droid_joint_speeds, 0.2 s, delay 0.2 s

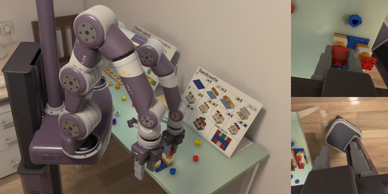R joints 24 3 3 143 -1 31 23, 268 -283 321, -1 0 -100, -72 -69 1, 42. L joints -21 32 60 65 0 24 -35, 413 56 81, -1 1 -100, -82 -57 1, 31. Torso joints 804. Base. Camera 189 -956 1057, 7 83 -56, 100 -4 7

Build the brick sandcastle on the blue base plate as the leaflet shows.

[-0.01, 0.01, 0.00, -0.01, 0.00, 0.01, 0.01, 0.56, 0.00, 0.08, 0.01, -0.04, 0.00, -0.04, -0.01, 1.00, -0.001, 0.000, 0.000, 0.00]
